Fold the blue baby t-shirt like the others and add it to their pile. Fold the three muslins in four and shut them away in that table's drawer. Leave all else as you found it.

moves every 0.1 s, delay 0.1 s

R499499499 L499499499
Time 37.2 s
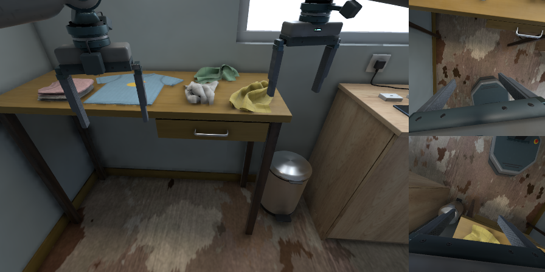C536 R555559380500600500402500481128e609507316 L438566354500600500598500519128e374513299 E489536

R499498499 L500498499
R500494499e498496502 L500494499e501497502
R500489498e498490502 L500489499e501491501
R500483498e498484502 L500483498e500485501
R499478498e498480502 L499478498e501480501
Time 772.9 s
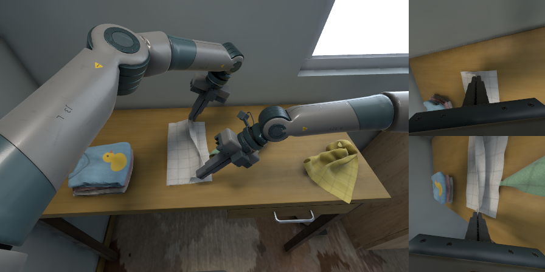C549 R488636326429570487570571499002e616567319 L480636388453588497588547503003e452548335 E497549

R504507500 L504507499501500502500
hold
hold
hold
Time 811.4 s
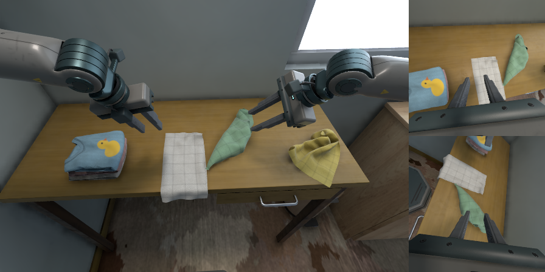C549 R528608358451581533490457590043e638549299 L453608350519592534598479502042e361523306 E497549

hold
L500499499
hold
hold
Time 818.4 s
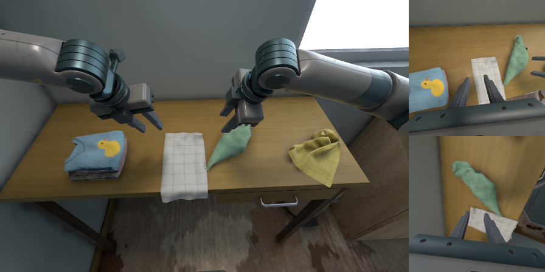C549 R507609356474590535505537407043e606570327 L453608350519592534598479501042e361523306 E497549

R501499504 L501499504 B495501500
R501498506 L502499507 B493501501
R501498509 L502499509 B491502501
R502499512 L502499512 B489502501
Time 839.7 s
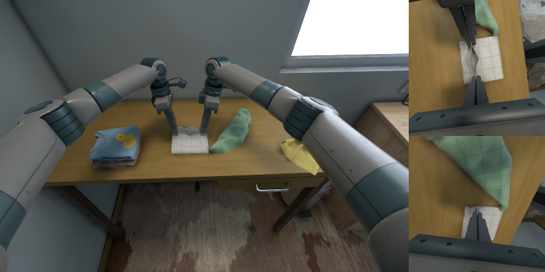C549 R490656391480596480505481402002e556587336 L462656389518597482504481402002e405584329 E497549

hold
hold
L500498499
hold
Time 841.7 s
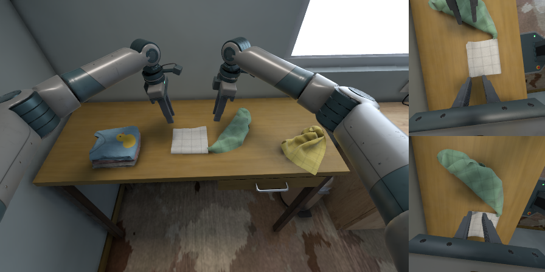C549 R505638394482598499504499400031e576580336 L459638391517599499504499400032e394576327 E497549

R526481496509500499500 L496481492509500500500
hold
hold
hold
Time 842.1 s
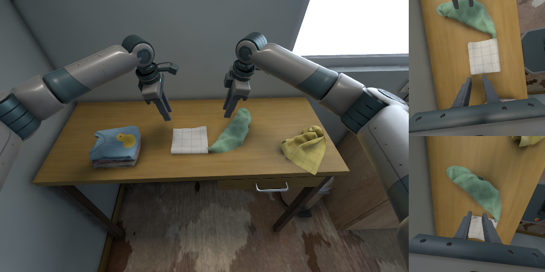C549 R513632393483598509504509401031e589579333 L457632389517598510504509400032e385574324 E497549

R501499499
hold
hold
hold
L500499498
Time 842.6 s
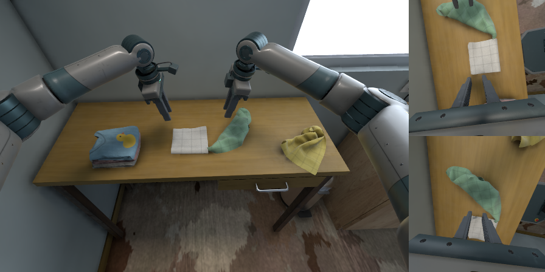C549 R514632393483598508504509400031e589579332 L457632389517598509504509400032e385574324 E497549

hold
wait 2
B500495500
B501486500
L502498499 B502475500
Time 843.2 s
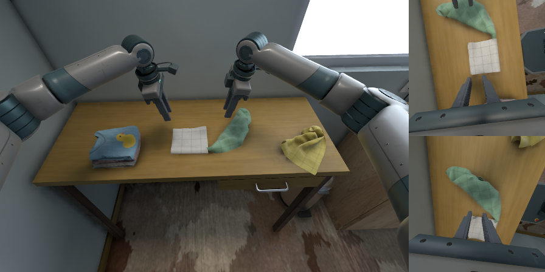C549 R514632393483598508504509400031e590579332 L458632389517598509504509400032e386574324 E497549

B503466499
B504457499
B505450499
B505444499
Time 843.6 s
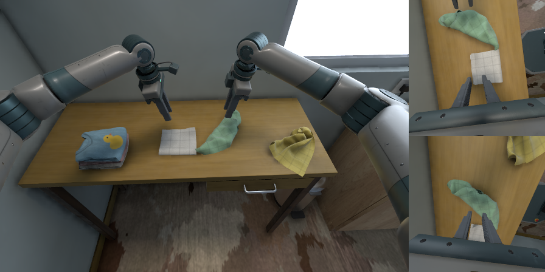C549 R514632393483598508504509400031e590579332 L458632389517598509504509400032e386574324 E497549

B505439499
B505436499
B506434499
B506433499
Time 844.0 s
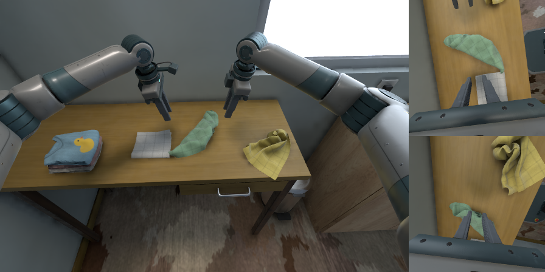C549 R514632393483598508504509400031e589579332 L458632389517598509504509400032e385574324 E497549

R500499499 B506434499
B505437499
L499499498 B505442499
B504447499
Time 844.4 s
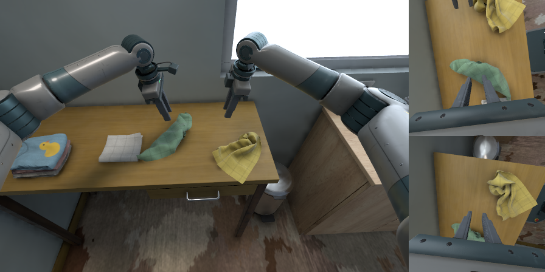C549 R513632393483598508504509400031e589578332 L457632389517598509504508400032e384574324 E497549

B504454499
B503462499
B503471499
B502481500
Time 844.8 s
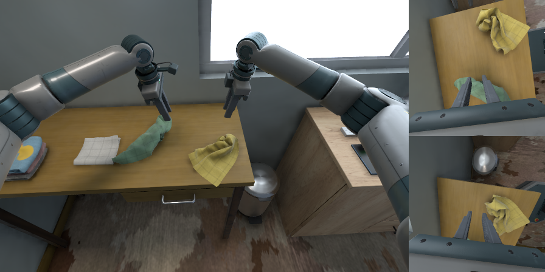C549 R513632393482598508504509400031e588578332 L457632389516598509504509400032e384574324 E497549

B501491500
hold
hold
hold
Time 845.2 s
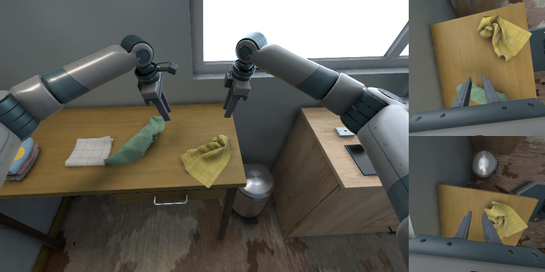C549 R513632393483598508504509400031e588578332 L457632389517598509504509400032e384574323 E497549

hold
hold
hold
hold
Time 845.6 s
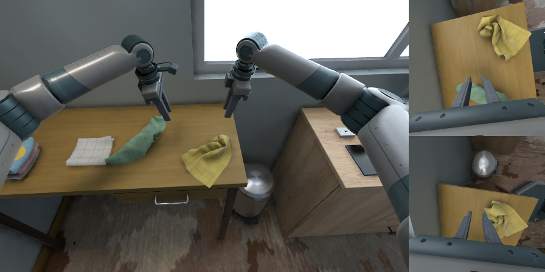C549 R513632393483598508504509400031e589578332 L457632389517598509504509400032e385574324 E497549

hold
R498499491501500500500 L500499497500501500500
R496500483503500500500 L500500495500501499500
R494501474505500500500 L500501492500502499500
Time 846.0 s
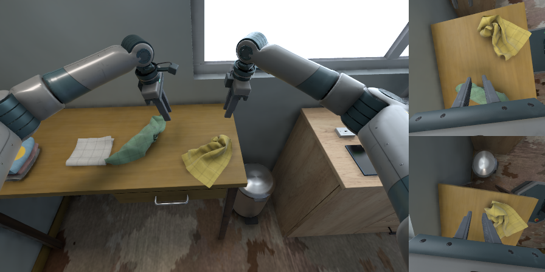C549 R513632392483598508504509401031e590579332 L457632389517598509504509400032e385574324 E497549

R492503467506500500503 L499501491500503498500
R490504460507500500500 L499501489500504498500
R489505455508500500500 L499502488500505498503
R488507451509500499500 L500503486500505497500
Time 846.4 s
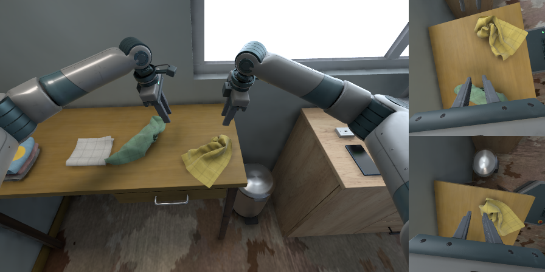C549 R511633383483597515504516401034e594582329 L457633386519598508501508400032e382575322 E497549

R487508449510500499500 L500504486499505497500
R487510449510500499500 L500504485499506497500
R487511450510499500500 L500504485499506497500
R488512452510499500500 L500504486500506497500
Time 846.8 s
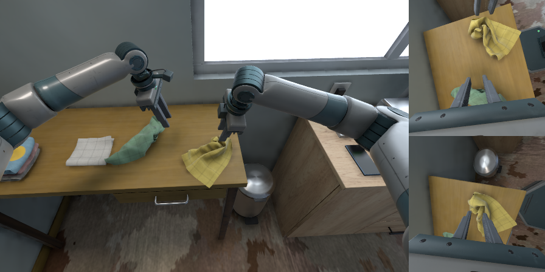C549 R507636366484595527504528404034e598587326 L457634382522597507495508400035e379577320 E497549

R489512454511499500503 L501504486500506497500
R490513456511500500500 L500504486500506497500
R490514458512500499500 L500505486499506497500
R491517460514501499500 L501505487499506497500
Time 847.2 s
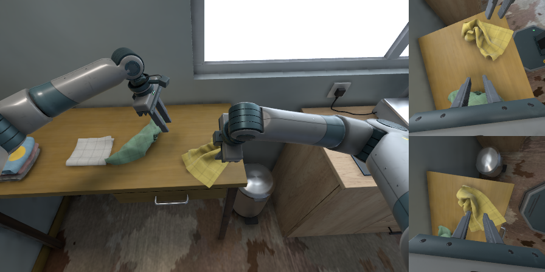C549 R503640351484591539505541409037e597595323 L457636378526596505488508401035e376579318 E497549

R491520461516501498500 L501505488499506497500
R491522462517502499500 L501505488500505497500
R492523463518502499503 L501505487500505497500
R493523466518502499500e473537485 L501506487501506496500
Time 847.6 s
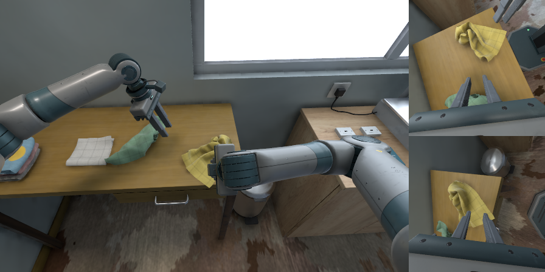C549 R500647337486582555504556417037e590607320 L457638374530595502481508402035e374581316 E497549

R494522470518502498500 L502506488501506496503
R495518477518502499500 L502506488501506497500
R496515483518502499500 L503506489501506497500
R498512488518502500500e491533472 L503506489501506497500
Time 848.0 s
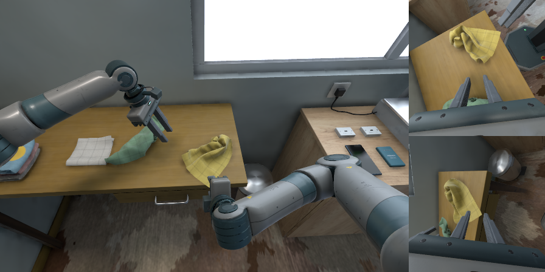C549 R497655327489569572504572431040e581619315 L458640370534594501475510404038e372584313 E497549

R498510491518502500500e496534467 L504506489501505497500
R500509493518502500500e499531467 L504506489501505497500
R500507493519502500500e498525472 L505507489500505496500
R500506494519502500500e499523473 L504507490500506496500
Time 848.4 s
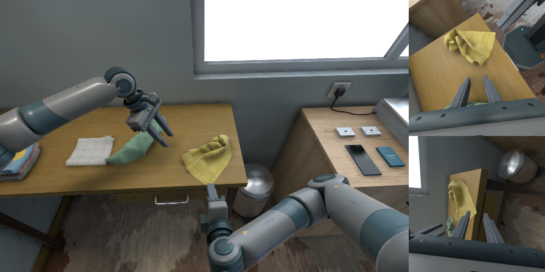C549 R497659324491552585502585448040e578630305 L459643366537593499469512406038e370586311 E497549

R499505495518502500500e500522471 L505508491501506497500
R499504495517501500500e502521470 L505507491501506497500
R500503496516501500500e503518471 L505507492501505497503
R501503497515501500500e503515476 L504505492501504497500
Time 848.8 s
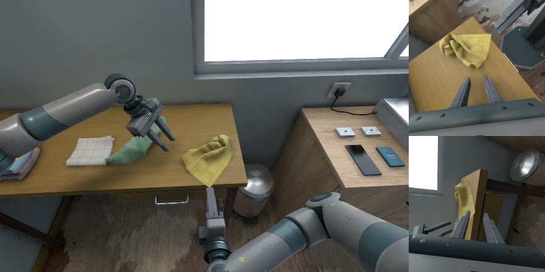C549 R496661323493533594501594467040e577638295 L461646363541591497463514408038e369589309 E497549

R501502498513501500500e502511480 L504505493501504498500
R500501498510501500500e501509484 L503504494500503498500
R500499498508501500500e502507487 L503503496500503499500
hold
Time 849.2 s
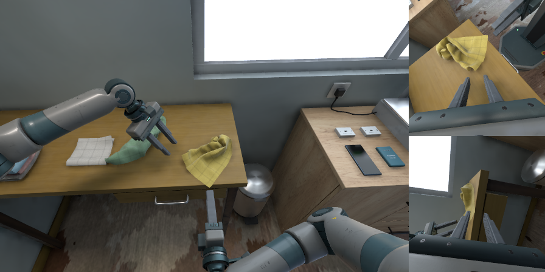C549 R496662322495518598501598482040e578643288 L462648361543590496459516410041e369591308 E497549

hold
hold
hold
hold
L503499498501504501500
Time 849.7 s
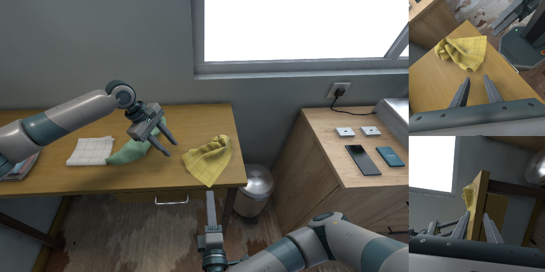C549 R496662322495514599501599486040e578644285 L462648361544590495458516411041e369591308 E497549

L505499498502509503500
L508498498502515505500
L510498498502519506503
L512497498503521507500
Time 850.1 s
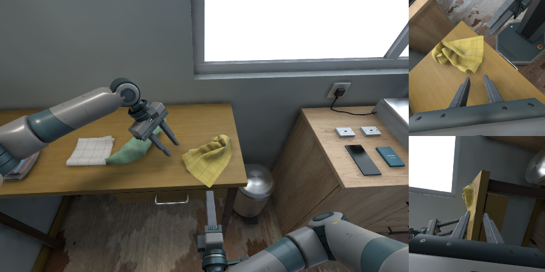C549 R496662322495514599501599486040e578644285 L464648361540591492447516416041e371590310 E497549

L511497497503522507500
L511497497503523507500
L511498497503523507503
L511498497503522508500e527487520
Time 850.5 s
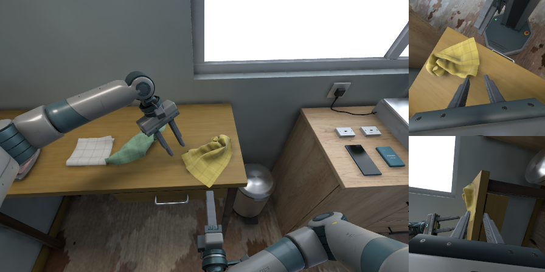C549 R496662322495514599501599486040e578644285 L467648360529594486426513434047e379588317 E497549

L511497498504522508500
L510497498503519507500
L508498498502516505500
L505499498501510503500
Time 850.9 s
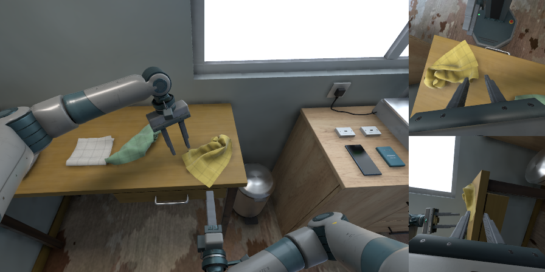C549 R496662322495514599501599486040e577644285 L471647359517597483411508455047e387584323 E497549

hold
hold
hold
R500503504500500500505e504500498
R500506509499500500512e506501495
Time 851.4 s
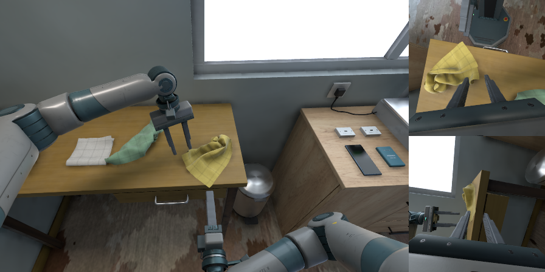C549 R496662322495514599501599486040e578644285 L471647359514597483408507461047e391583325 E497549

R500508515498500500500e509502492
R499508517497500500500e510503489
R499507520e510503488
R499506520e508503488
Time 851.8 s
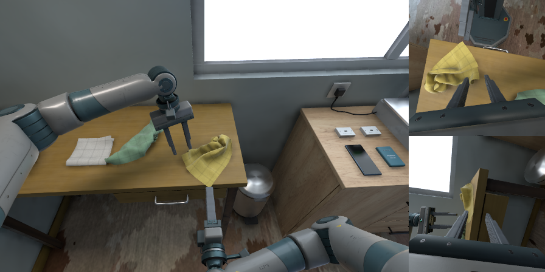C549 R496665327495516599501599484052e580645283 L471647359514597483408507460047e390583325 E497549

R500504519e506501494
R500502516 L500499499
R500503510
R500504505
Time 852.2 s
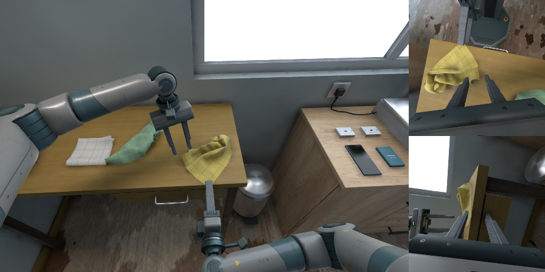C549 R496667333496517598501599483052e581645280 L471647359514597483408507460047e390583325 E497549

R500506504
R500506504
R500505502
R500503499
